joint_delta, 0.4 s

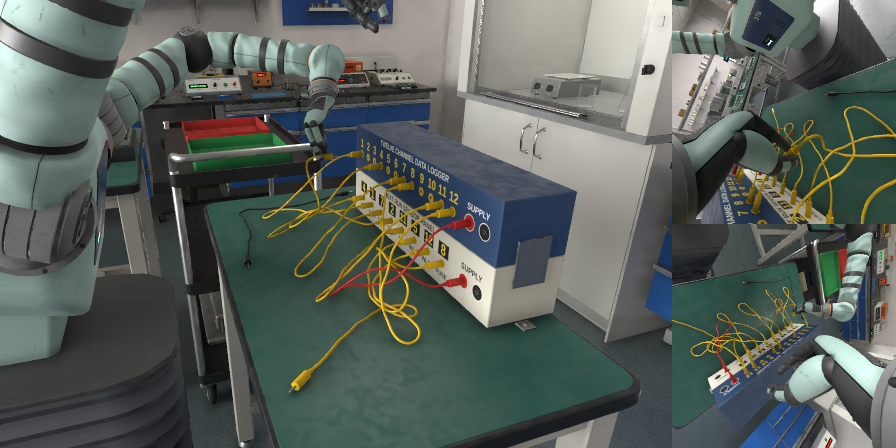R joints 169 50 -127 76 -56 88 91, 504 -98 452, 45 -38 -80, 0 90 -43, 9, tips 13 24 104, 13 54 105, 5 37 63. L joints 116 72 -102 81 -55 96 39, 529 220 190, 17 -18 -97, 62 78 -3, 1, tips 13 -30 105, 13 -51 106, 6 -38 53. Torso joints 177. Base. Camera 218 -733 458, 31 87 -39, 94 -34 -1

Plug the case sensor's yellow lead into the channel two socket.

R500500500500500499500501t500500500i499501500m500500500 L487542501509528390650499t501492497i501508498m500500500 B500500500
